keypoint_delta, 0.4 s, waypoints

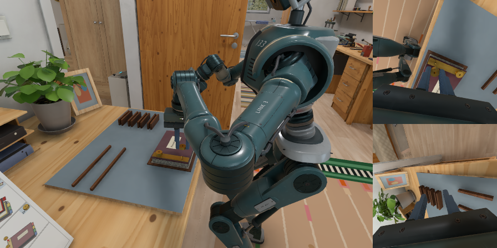R -19 357 935, -70 71 9, 70 71 -8, 40. L -1 389 567, 0 100 0, -100 0 4, 21. Base. Camera 1255, 1 48 88, 100 -3 0

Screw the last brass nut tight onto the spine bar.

R500501500500499499499499500 L500506499520500498479500500
